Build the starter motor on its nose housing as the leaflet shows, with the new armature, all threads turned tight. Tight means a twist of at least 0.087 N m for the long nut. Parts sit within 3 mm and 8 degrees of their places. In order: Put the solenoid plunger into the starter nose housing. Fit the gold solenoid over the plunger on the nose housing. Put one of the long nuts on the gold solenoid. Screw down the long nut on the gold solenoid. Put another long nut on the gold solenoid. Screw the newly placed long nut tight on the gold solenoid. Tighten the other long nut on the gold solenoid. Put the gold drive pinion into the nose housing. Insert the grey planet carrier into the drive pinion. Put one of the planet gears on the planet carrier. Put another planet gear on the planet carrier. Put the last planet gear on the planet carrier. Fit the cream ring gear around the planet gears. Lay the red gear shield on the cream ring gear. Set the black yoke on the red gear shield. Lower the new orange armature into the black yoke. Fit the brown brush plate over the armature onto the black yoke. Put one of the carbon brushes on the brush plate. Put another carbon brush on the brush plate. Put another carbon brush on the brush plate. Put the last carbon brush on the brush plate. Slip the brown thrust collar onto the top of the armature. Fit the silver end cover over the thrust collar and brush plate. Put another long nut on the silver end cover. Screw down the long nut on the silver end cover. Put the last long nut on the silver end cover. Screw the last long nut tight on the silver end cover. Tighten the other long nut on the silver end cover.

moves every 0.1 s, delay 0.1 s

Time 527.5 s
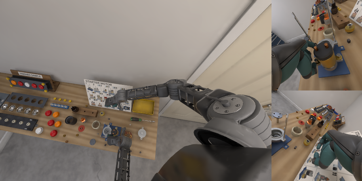C564 R450713314499600499400499503005t518532606i518562608m506543574r490540566e558631314 L456742255498599515599500511001t509465606i526441608m506456570r490459562e483650171

Lt508501500i494499500
Lt504497499i498504499
Lt501492498i500509498
Lt500491497i501510497
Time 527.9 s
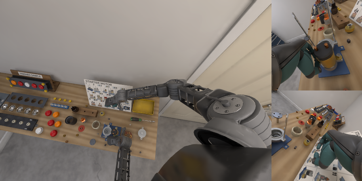C564 R450713314499600499400499503005t518532606i518562608m506543574r490540566e558631314 L456742255498599515599500511001t519465605i519441607m506456570r490459562e483650171

Lt498493497i501508497m500500501
hold
Lt498492496i502508496
hold
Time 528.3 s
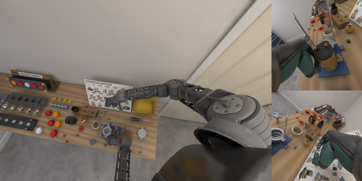C564 R450713314499600499400499503005t518532606i518562608m506543574r490540566e558631314 L456742255498599515599500511000t517463606i518443608m506457570r490459562e483650171

Lt498491496i502509496
Li502509496
Lt498490496
Lt499490497i501510496
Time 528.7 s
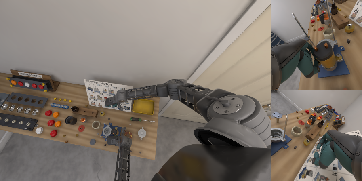C564 R450714314499600499400499503005t518532606i518562608m506543574r490540566e558631314 L456742255498599515599500511000t514463606i522443609m506456570r490459562e483650171

hold
Lt496499500i503502499
Lt495502500i503498499
Lt496503500i503497499
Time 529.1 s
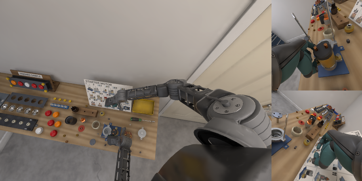C564 R450714314499600499400499503005t518532606i518562608m506543574r490540566e558631314 L456742255498599515599500511000t509461606i526445608m506456570r490459562e483650171

Lt501504500i500496500
Lt507503500i495495500
Lt510503500i491496500
Lt509502499
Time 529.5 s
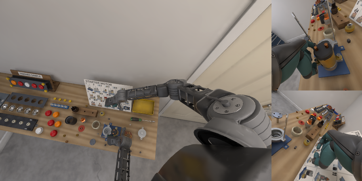C564 R450713314499600499400499503005t518532606i518562608m506543574r490540566e558631314 L456742255498599515599500511002t512465606i524440608m506456570r490459562e483650171

Lt505499499i496502499
Lt502494498i500507498
Lt500491497i501510497
Lt499492497i501509497
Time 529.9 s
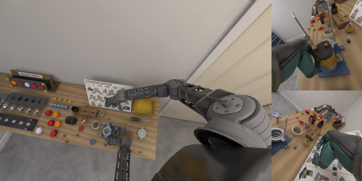C564 R450713314499600499400499503005t518532606i518562608m506543574r490540566e558631314 L456742255498599515599500511000t518464605i519442607m506456570r490459562e483650171

hold
Lt499492497i502508496
Lt498492497
Li503509496
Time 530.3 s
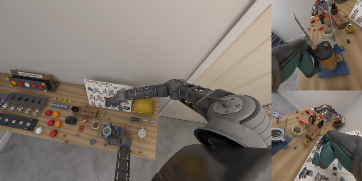C564 R450714314499600499400499503005t518532606i518562608m506543574r490540566e558631314 L456742255498599515599500511000t517463606i519443608m506456570r490459562e483650171

Lt498491496
Li501509496
Lt499490497i500509496
Li499509496
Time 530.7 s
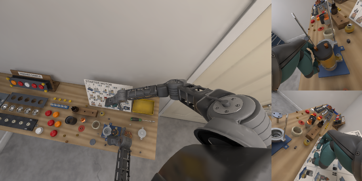C564 R450714314499600499400499503005t518532606i518562608m506543574r490540566e558631314 L456742255498599515599500511000t513463606i523444609m506456570r490459562e483650171

Lt497498500i502502499
Lt496501500i503499499
Lt495502500i503497499
Lt499503500i501496500
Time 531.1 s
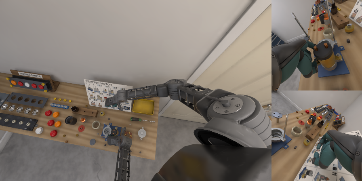C564 R450714314499600499400499503005t518532606i518562608m506543574r490540566e558631314 L456742255498599515599500511000t508462606i527445608m506456570r490459562e483650171

Lt504504500i496495500
Lt509504500i492496500
Lt510503500i491497500
Lt507500499i495501499
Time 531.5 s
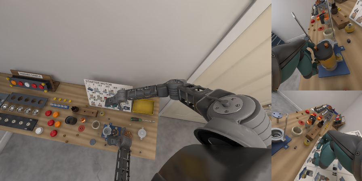C564 R450713314499600499400499503005t518532606i518562608m506543574r490540566e558631314 L456742255498599515599500511003t514466606i522439608m506456570r490459562e483650171

Lt503496499i499505499
Lt501492498i501509498
Lt500491497i501510497
Lt499493497
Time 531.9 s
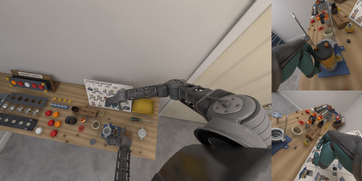C564 R450713314499600499400499503005t518532606i518562608m506543574r490540566e558631314 L456742255498599515599500511000t518464606i519442608m506456570r490459562e483650171

Lt499492497
Lt498492496i502508496
Li503509496
Lt498491496
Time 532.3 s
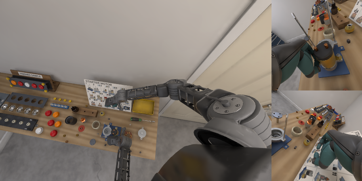C564 R450714314499600499400499503005t518532606i518562608m506543574r490540566e558631314 L456742255498599515599500511000t516463606i519443608m506456570r490459562e483650171

hold
Lt499490497i500509496
hold
Li499509495
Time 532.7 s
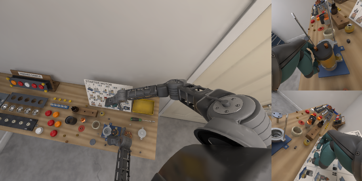C564 R450714314499600499400499503005t518532606i518562608m506543574r490540566e558631314 L456742255498599515599500511000t513462606i524444609m506456570r490459562e483650171

Lt496500500i503501499
Lt494502500i503498499
Lt496503500
Lt502504500i499496500
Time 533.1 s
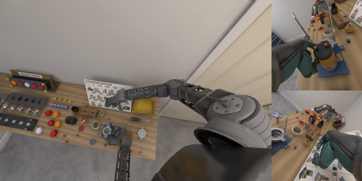C564 R450714314499600499400499503005t518532606i518562608m506543574r490540566e558631314 L456742255498599515599500511000t507462606i527444608m506456570r490459562e483650171

Lt507504499i494495500
Lt510503500i491496500
Lt508501500i493499500
Lt504498499i497503499
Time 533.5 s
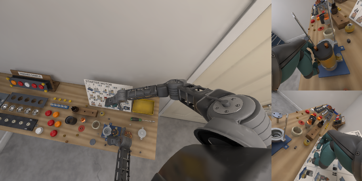C564 R450713314499600499400499503005t518532606i518562608m506543574r490540566e558631314 L456742255498599515599500511004t516467606i520439608m506456570r490459562e483650171

Lt502493498i501508498
Lt501490497i502510497
Lt499492498i501509497
hold
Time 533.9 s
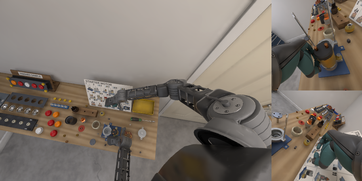C564 R450713314499600499400499503005t518532606i518562608m506543574r490540566e558631314 L456742255498599515599500511000t518464606i519443608m506456570r490459562e483650171

Lt499492497i501508496
Lt499492496i503508496
Lt499491496i503509496
Lt498491496
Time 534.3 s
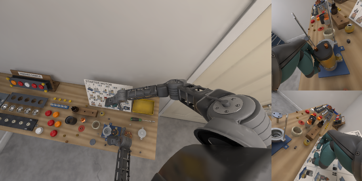C564 R450714314499600499400499503005t518532606i518562608m506543574r490540566e558631314 L456742255498599515599500511000t516463606i521443608m506456570r490459562e483650171

Lt499491496
Lt500490496i500509495
hold
Lt496499500i502502499
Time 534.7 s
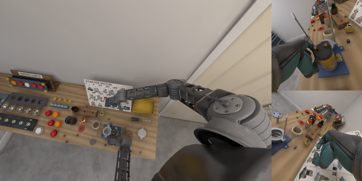C564 R450714314499600499400499503005t518532606i518562608m506543574r490540566e558631314 L456742255499599515599500511000t512462606i525445609m506456570r490459562e483650171

Lt495501500i503499499
Lt495503500i502497500
Lt500503500i501496500
Lt506504500i496495500
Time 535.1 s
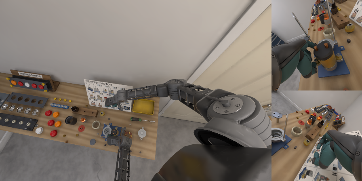C564 R450713314499600499400499503005t518532606i518562608m506543574r490540566e558631314 L456742255498599515599500511000t507463606i528443608m506456570r490459562e483650171

Lt510503500i492496500
Lt509503500i491497500
Lt505500499i495501499
Lt502495498i499506498
